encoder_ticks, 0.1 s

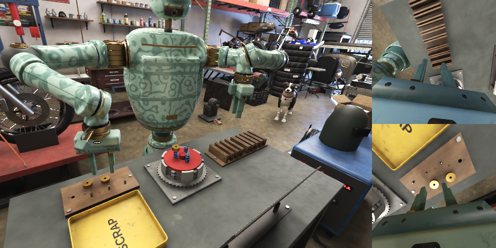R joints 98 62 -105 108 -122 90 28, 454 -327 925, 2 0 -100, -16 -99 0, 38. L joints 100 44 -86 117 -124 116 107, 416 171 1041, -1 1 -100, 95 -31 -1, 34. Torso joints 331. Base. Camera 951 -299 1304, -81 39 -43, 40 91 6
3158,2758,856,3271,663,3075,2369,38,3187,2547,1068,3383,640,3373,3265,34,331,0,0,2048

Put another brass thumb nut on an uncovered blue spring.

3147,2756,856,3270,659,3065,2377,38,3187,2547,1068,3382,640,3373,3265,34,331,0,0,2048
